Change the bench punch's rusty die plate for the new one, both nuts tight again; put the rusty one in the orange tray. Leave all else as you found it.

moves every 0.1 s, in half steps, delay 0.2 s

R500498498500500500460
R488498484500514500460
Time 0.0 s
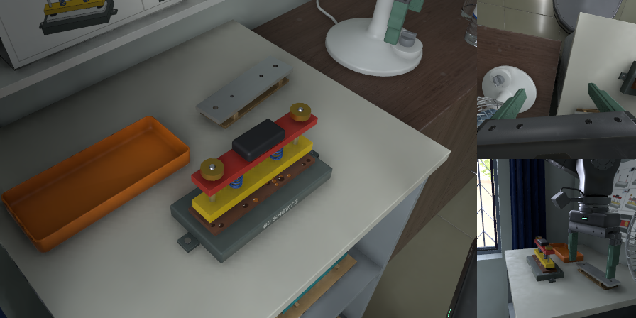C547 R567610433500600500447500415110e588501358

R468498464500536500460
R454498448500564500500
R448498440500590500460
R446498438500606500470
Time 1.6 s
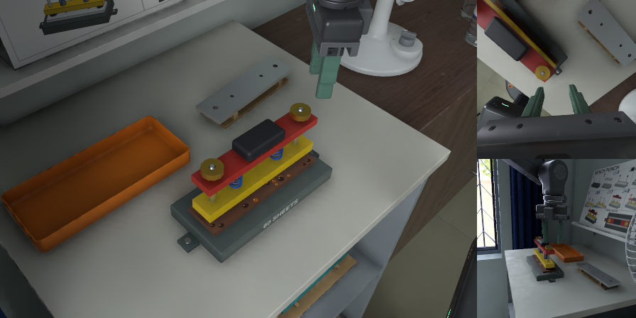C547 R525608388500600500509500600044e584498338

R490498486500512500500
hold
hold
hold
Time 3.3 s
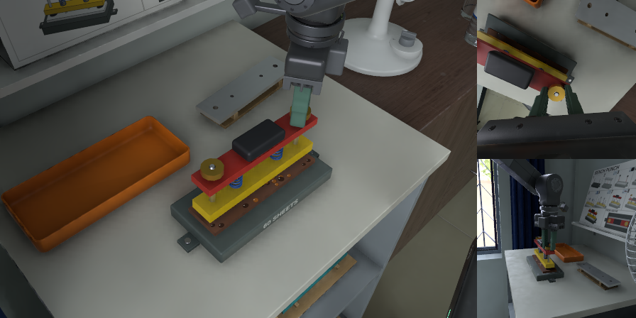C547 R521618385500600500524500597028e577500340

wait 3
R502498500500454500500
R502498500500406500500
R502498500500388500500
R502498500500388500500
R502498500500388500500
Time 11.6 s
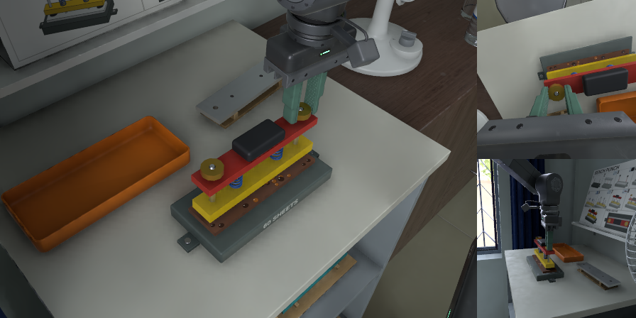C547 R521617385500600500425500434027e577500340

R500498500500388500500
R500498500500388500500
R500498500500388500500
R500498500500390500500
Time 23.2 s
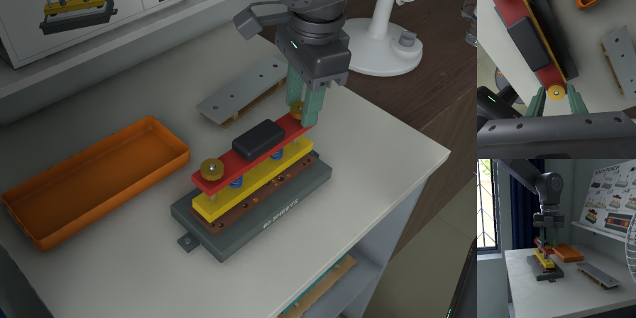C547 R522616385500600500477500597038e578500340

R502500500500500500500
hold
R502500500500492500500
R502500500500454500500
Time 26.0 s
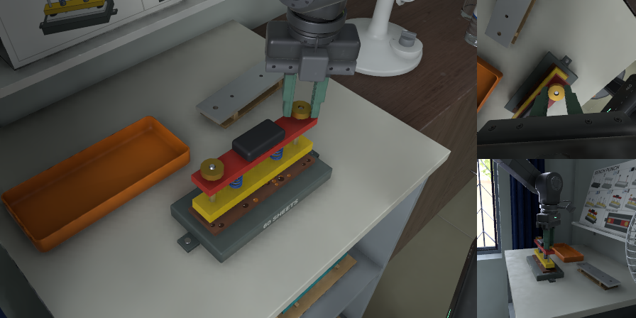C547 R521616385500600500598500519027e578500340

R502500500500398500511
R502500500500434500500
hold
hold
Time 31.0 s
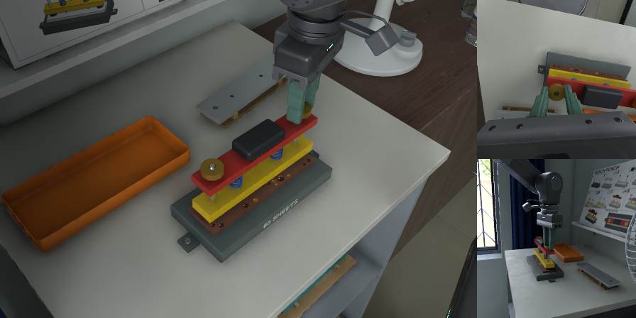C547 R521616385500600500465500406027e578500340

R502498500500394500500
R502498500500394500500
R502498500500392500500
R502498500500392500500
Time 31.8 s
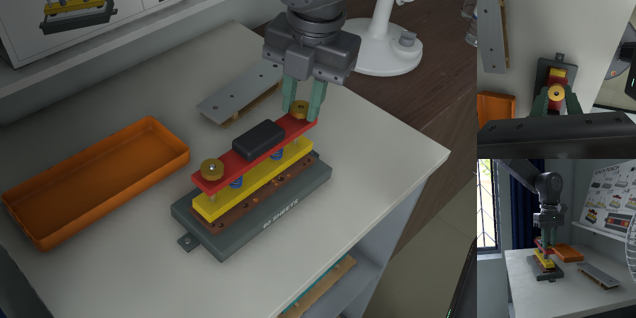C547 R521616385500600500595500468027e578500340

R502494500500438500500
R502490500
R502492500500496502500
hold
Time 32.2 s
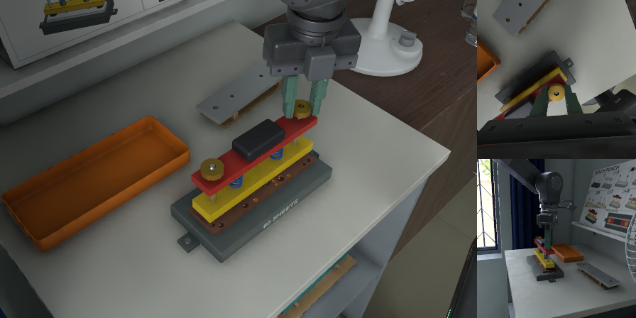C547 R521615385500600500597500524027e579500339

hold
R502474500
R502454502500506500500
R500458514500520500500
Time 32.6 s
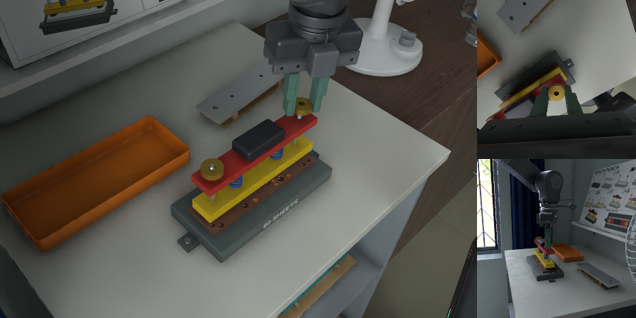C547 R521614385500600500597500525027e580499339

R498478526500540498500
R494504540500568500500
R494524548500590500500
R494536552500600500500
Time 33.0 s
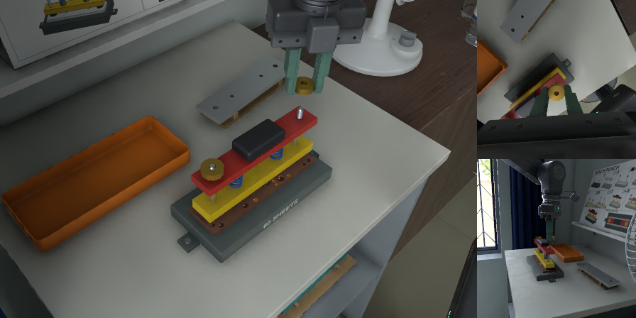C547 R521607389500600500600500503027e580499340

R494540548502602500500
R496540546502602500500
R496542544500602500500
R496544542500602500500
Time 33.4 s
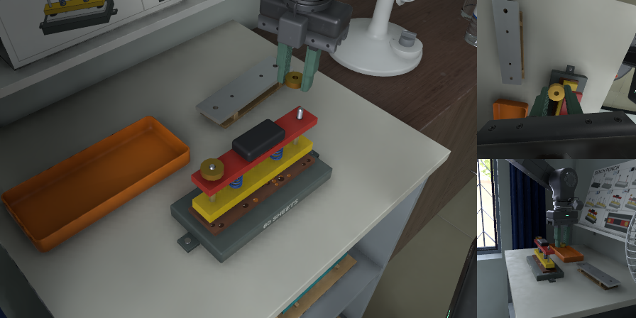C547 R520615400500600500575500434027e572503348

R496546540500602500500
R496548538500602500500
R496550534502602500500
R496554528502602500500
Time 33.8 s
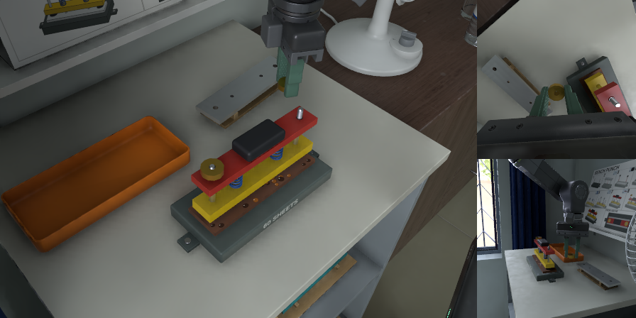C547 R519626409500600499508499400027e564508357

R500558522500594500500
R500558514500564502500
R500550504500530502500
R502534498500510500500
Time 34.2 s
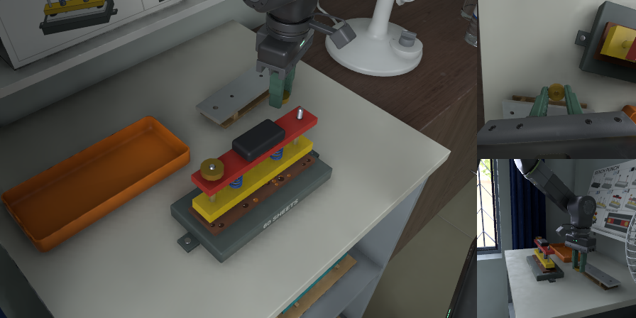C547 R518638415500600500441500420027e557514364

R502518498502502500513
hold
R502500498500500500500
hold
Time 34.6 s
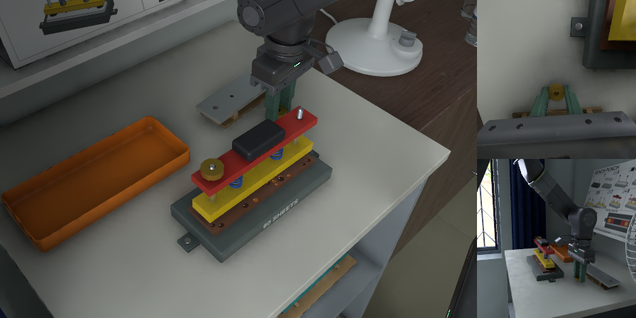C547 R518645415500600500434500425027e554516366

R500500500
hold
hold
hold
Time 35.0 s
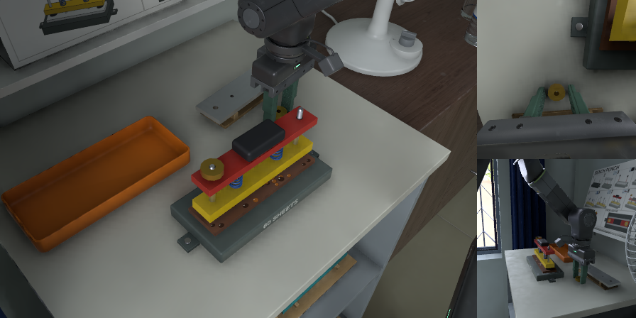C547 R518645416500600500434500425040e554517366

hold
R502470498500500500504
R500440498500506500500
R498416488500530500500
R492404476500558500500
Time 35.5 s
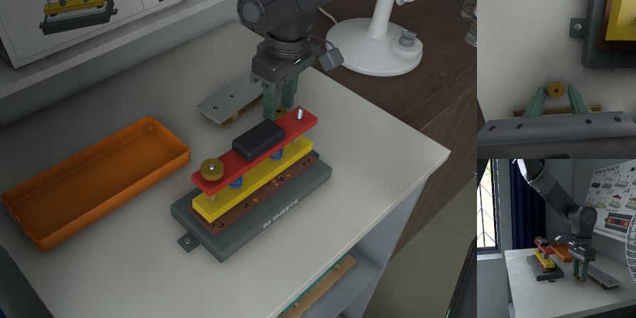C547 R518639416500600500433500426040e557514364

R482404456500580500500
R474414438500594500500
R466430422500602500500
R462446410498604500500
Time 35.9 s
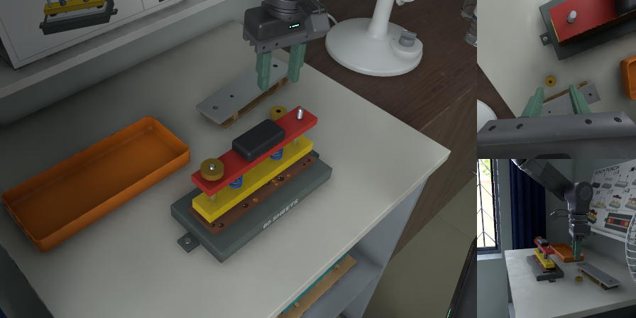C547 R514619407500600500404500473044e566506352

R460460404498602500500
R460470400500602500500
R458476398500604502500
R456480398500604502500
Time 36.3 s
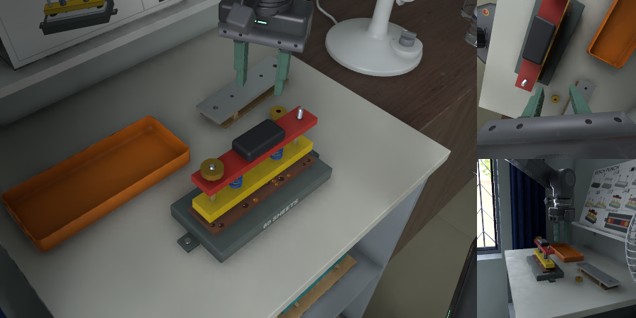C547 R505610387501600500412500547044e570503342

R458486400498602500500
R458494402498596500500
R466508418498574502500
R476524440500548502500
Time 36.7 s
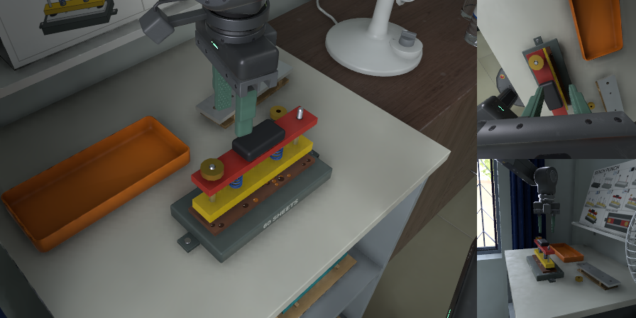C547 R495607365501600500468500595044e569502334

R488538470500524500500
R498544490498508500500
R502536500498504502500
R502522502500502502460
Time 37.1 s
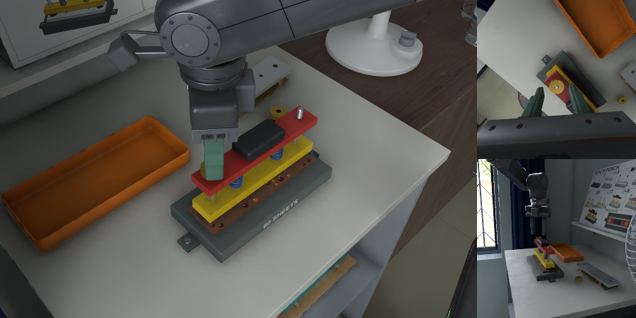C547 R491614356501600500491500600044e564504332

R502510500500500500460
R502502500500498500460
hold
R502498500
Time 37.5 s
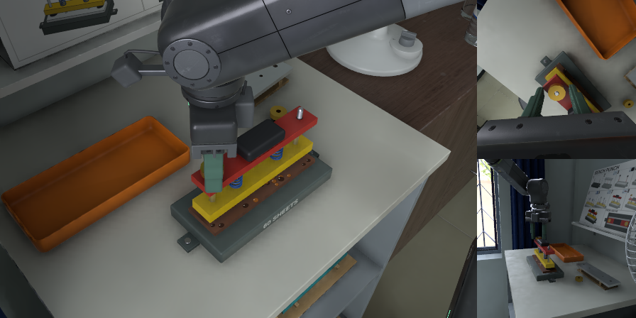C547 R491617357500600500491500600044e562504332

R502498500500500500470
hold
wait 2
R502498500500452500500
R502498500500406500500
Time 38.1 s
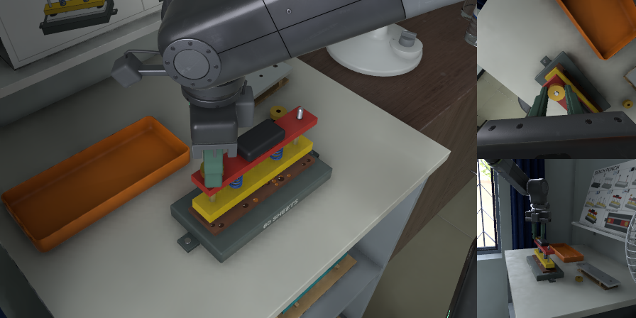C547 R491617357500600500491500600029e562504332

R502498500500390500500
R502498498500390500500
R502498498500388500500
R502498498500388500500
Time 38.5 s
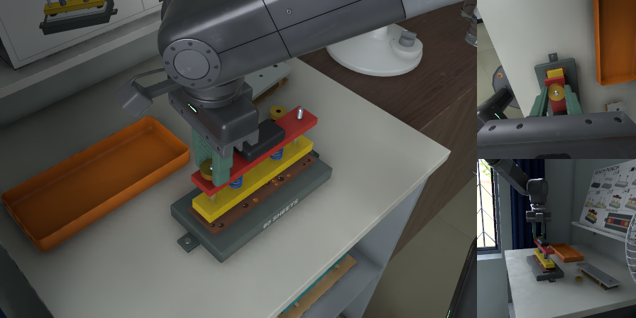C547 R491617357500600500425500566027e562504332

R502498498500388500500
R502498498500388500500
R502498498500390500500
R502498498500390500500
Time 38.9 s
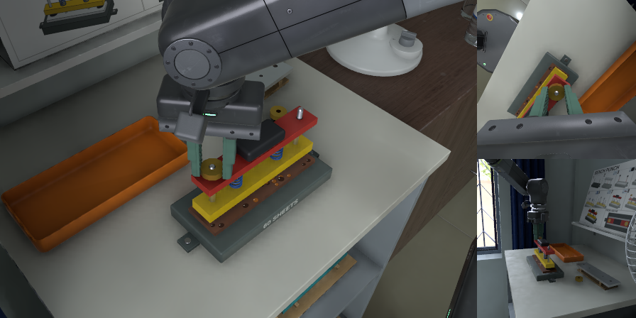C547 R491617357500600500401500488027e563504332

R502498498500388500500
R502498498500388500500
R502498498500390500500
R504498500500390500500
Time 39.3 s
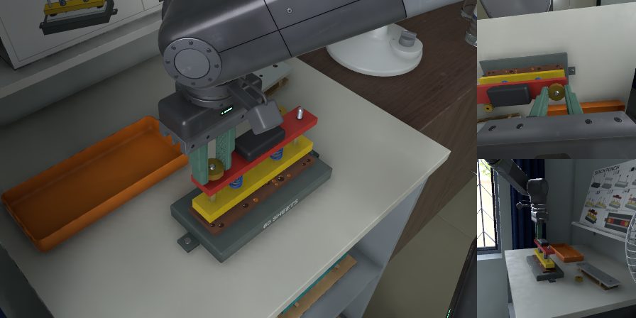C547 R491617357500600500442500418027e563504332

R504498500500390500500
R504498500500388500500
R504498500500388500500
R502500500502390500500
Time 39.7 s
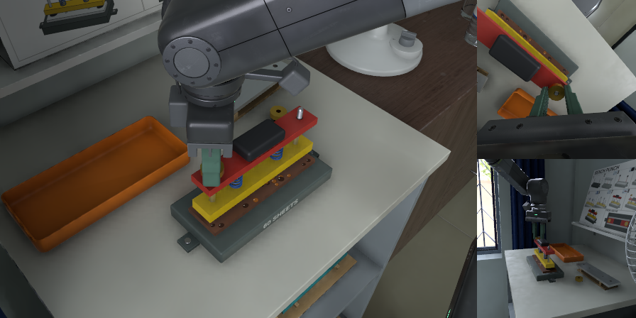C547 R491617357500600500521500402027e563504332

R502500500502390500500
R502498500500388500500
R502498500500388500500
R502498500502390500500
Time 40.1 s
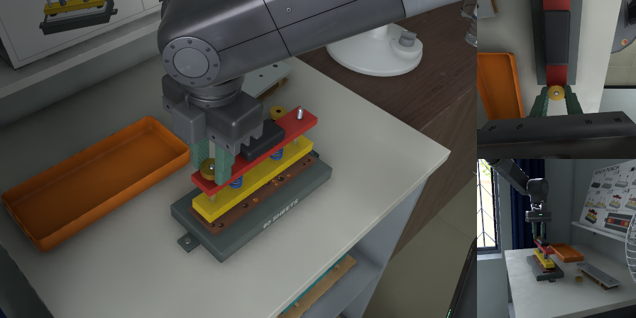C547 R491617357500600500587500450027e562504332

R502498500500390500500
R502498500500388500500
R502498500500388500500
R502498500500390500500
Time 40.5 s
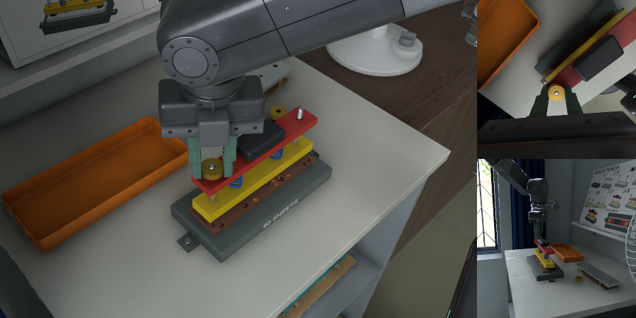C547 R491617357500600500595500531027e562504332

R502498500500390502500
R502498500500396500500
R502498500500434500500
hold
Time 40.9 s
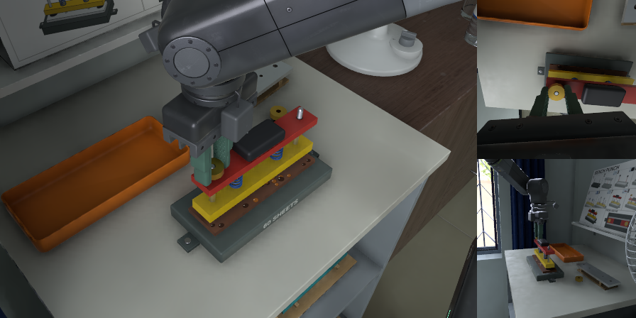C547 R491617357500600500543500590027e562504332

hold
hold
R502500500500500500511
hold
hold
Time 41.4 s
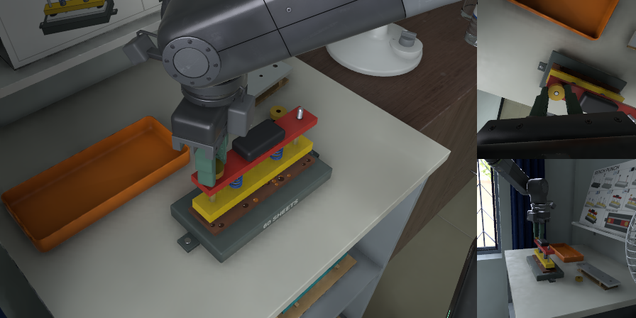C547 R491617357500600500533500594027e562504332

hold
R502498500500524500500
R502498500500570500500
R502498500500600502500
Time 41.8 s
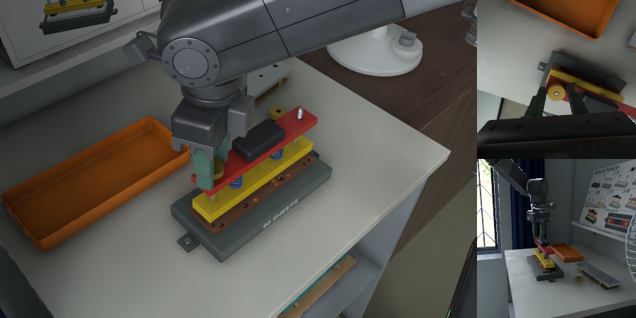C547 R491617357500600500535500594038e562504332

R502498500500610502500
R502498500500612500500
R502498500500610500500
R502500500500610500500
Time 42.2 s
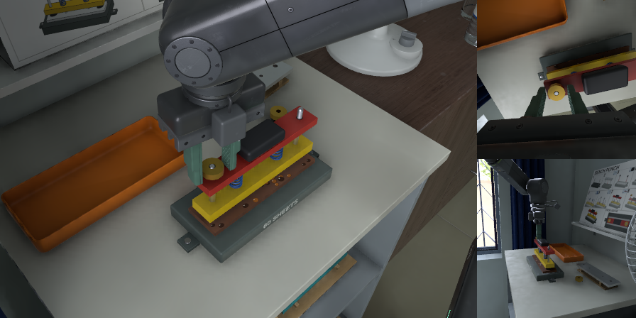C547 R491617357500600500593500536038e563504332

R502500500500612500500
R502498500500612500500
R502498500500610500500
R502498500500610500500
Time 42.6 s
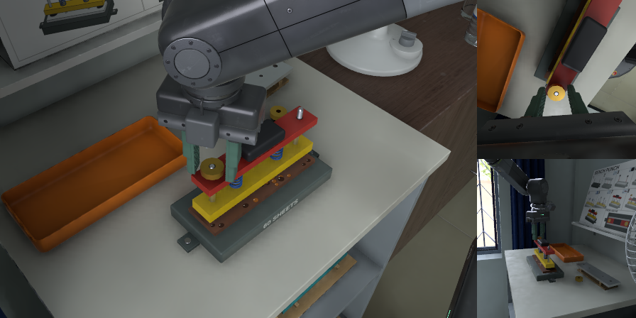C547 R491617357500600500589500455038e563504332

R502500500500610500500
R502500500500610500500
R502498500500612500500
R502498500500612500500
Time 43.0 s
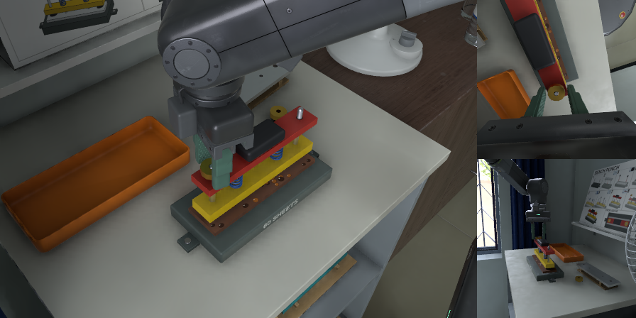C547 R491617357500600500527500404038e562504332

R502498500500610502500
R502500500500610502500
R502498500500610500500
R502498500498612500500
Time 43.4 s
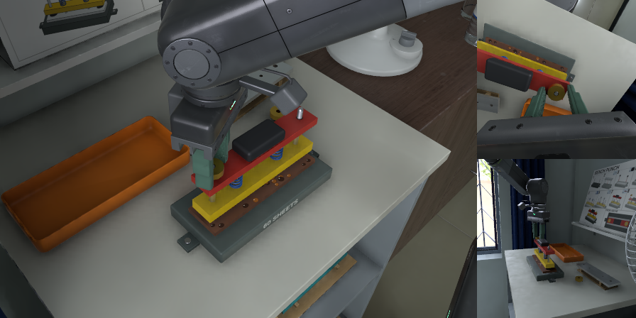C547 R491617357500600501446500416038e563504332

R502498500500612502500
R502500500500610500500
R502500500500610500500
R502498500500612500500
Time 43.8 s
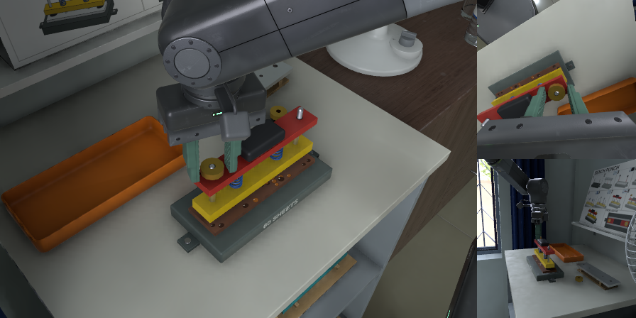C547 R491617357500600500401500483038e562504332

R502498500500612502500
R502498500500610502500
R502500500500608500500
R502498500500582500462
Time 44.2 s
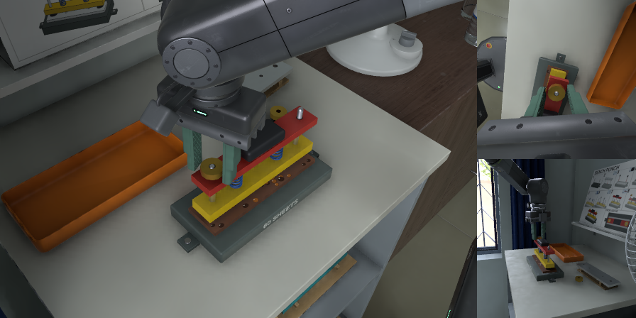C547 R491617357500600500422500562038e563504332

R502498500500542500500
hold
R502500500500502500500
hold
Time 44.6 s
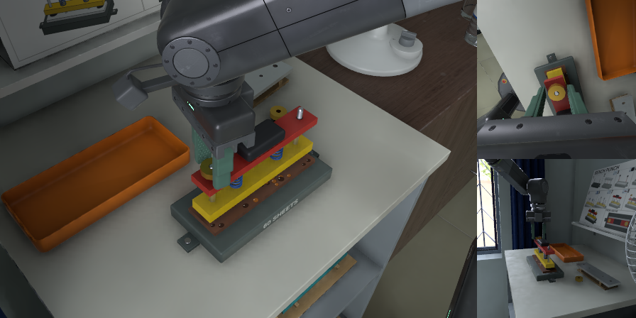C547 R491617357500600500451500587038e562504332

hold
R502500500500476500500
R502500500500430500500
R502500500500400500500
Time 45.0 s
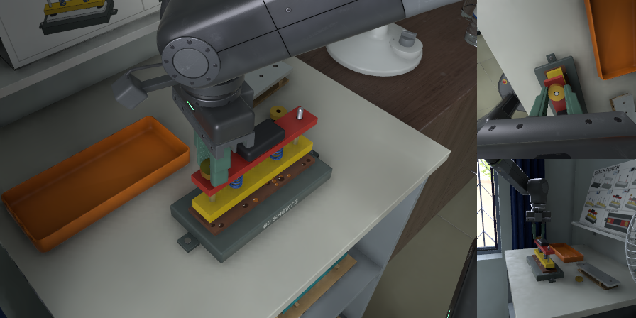C547 R491617357500600500445500584027e562504332

R502498500500390500500
R502500500500388500500
R502500500500390500500
R502500500500390500500
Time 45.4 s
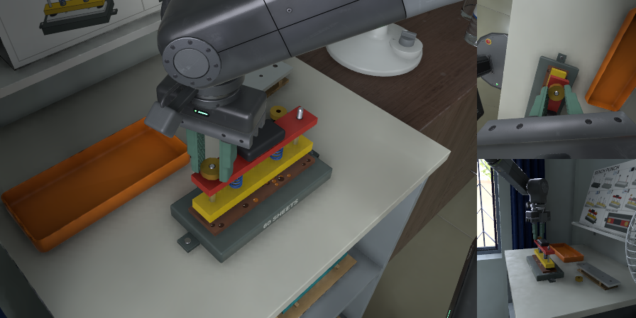C547 R491617357500600500402500520027e563504332

R502500500500388500500
R502500500500388500500
R502500500500390500500
R502500500500390500500
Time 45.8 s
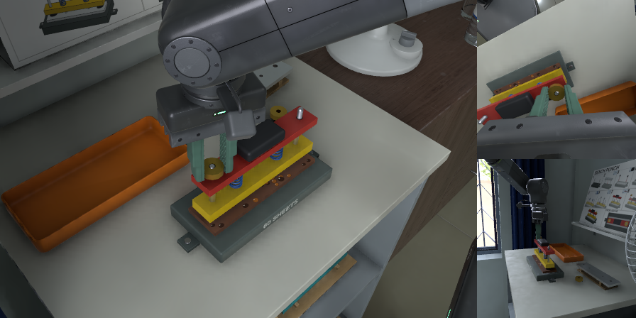C547 R491617357500600500420500440027e563504332

R502500500500388500500
R502500500500388500500
R502500500500390500500
R502500500500390500500
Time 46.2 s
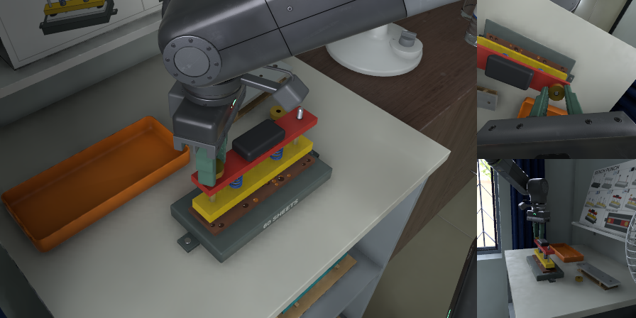C547 R491617357500600500490500400027e563504332

R502498500500388500500
R502500500500388500500
R502500500500390500500
R502500500500390500500
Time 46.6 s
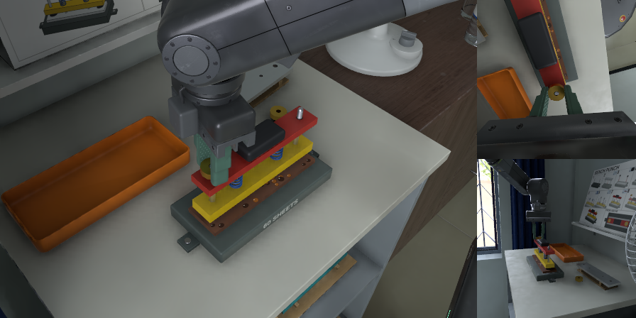C547 R491617357500600500567500426027e563504332

R502500500500388500500
R502500500500388500500
R502500500500390500500
R502500500500390500500
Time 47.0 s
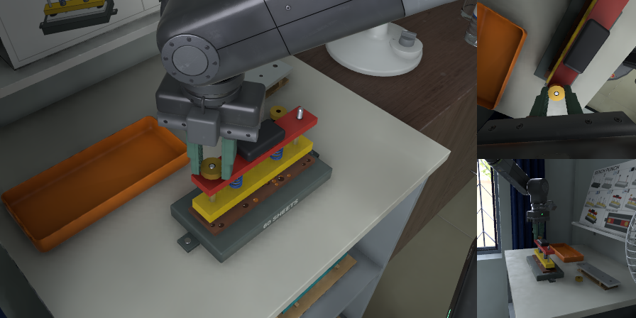C547 R491617357500600500599500490027e562504332

R502500500500388502500
R502500500500388502500
R502500500500390500500
R502500500500414500511
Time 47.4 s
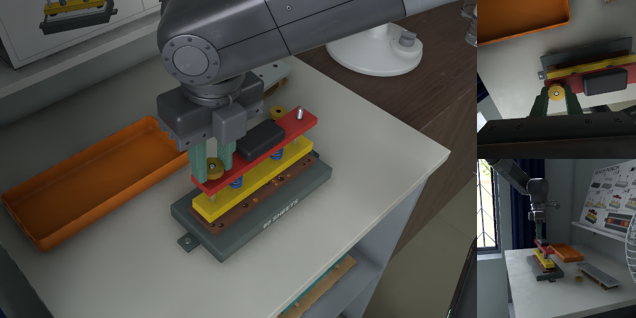C547 R491617357500600500567500574027e563504332

R502500500500458500500
hold
hold
hold
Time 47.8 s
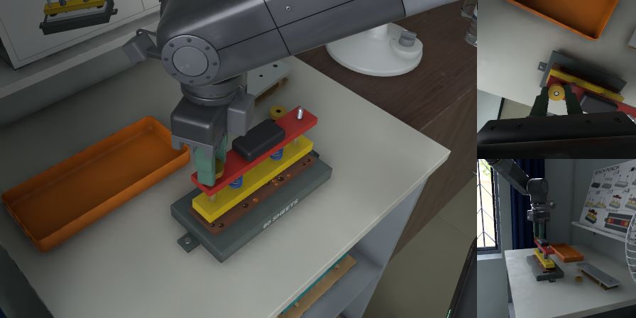C547 R491617357500600500533500594033e562504332

R502498500
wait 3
R502498500500546502500
R502498500500592502500
R502498500500610500500
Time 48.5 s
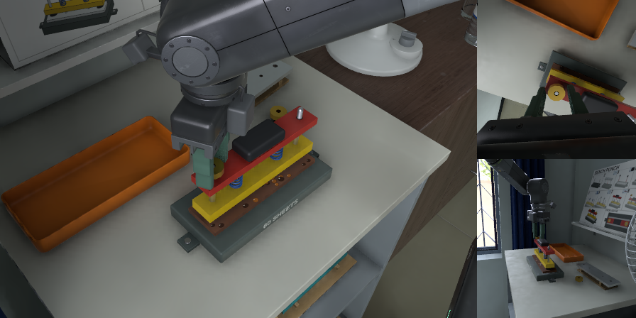C547 R491617357500600500537500593038e563504332

R502498500500610500500
R502500500500610500500
R502500500500610500500
R502498500500612500500
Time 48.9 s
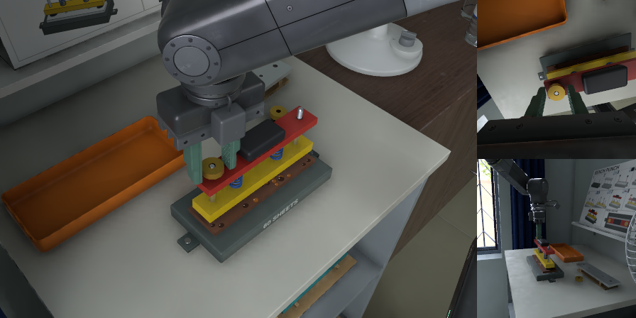C547 R491617357500600500593500536038e563504332

R502498500500612500500
R502498500500610500500
R502500500500610500500
R502500500500612500500
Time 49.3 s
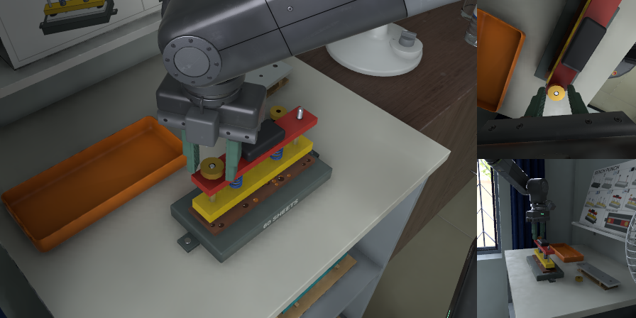C547 R491617357500600500589500455038e563504332

R502498500500612500500
R502498500500610500500
R502498500500610500500
R502500500500610502500
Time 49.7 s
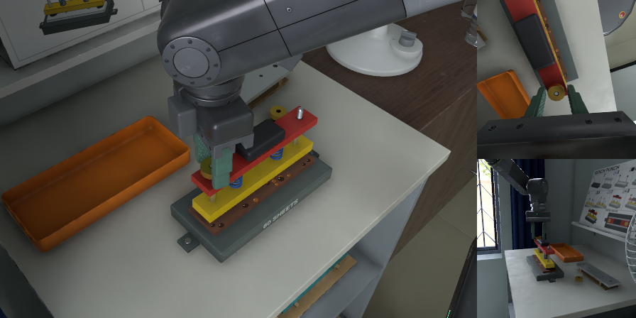C547 R491617357500600500526500404038e563504332

R502500500500610502500
R502498500500612500500
R502498500498612500500
R502498500500610500500
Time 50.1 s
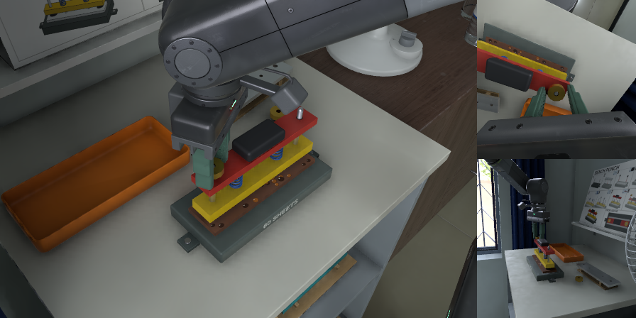C547 R491617357500600500446500416038e563504332

R502498500500610500500
R502500500500612502500
R502500500500612502500
R502498500500610500500
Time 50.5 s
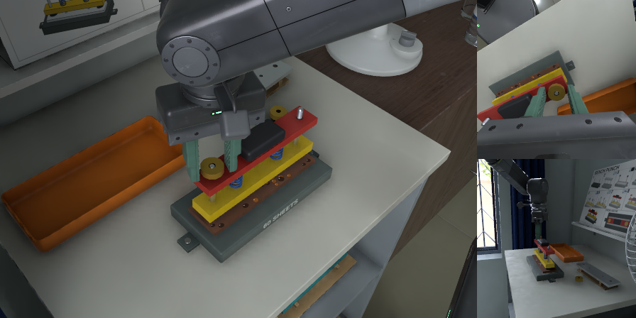C547 R491617357500600500401500483038e563504332

R502498500500610500500
R502500500500608500500
R502498500500600500462
R502498500500564502500
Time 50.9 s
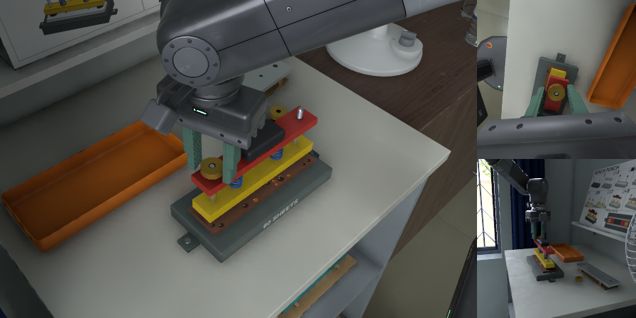C547 R491617357500600500421500562038e563504332

R502498500500526502500
hold
hold
hold
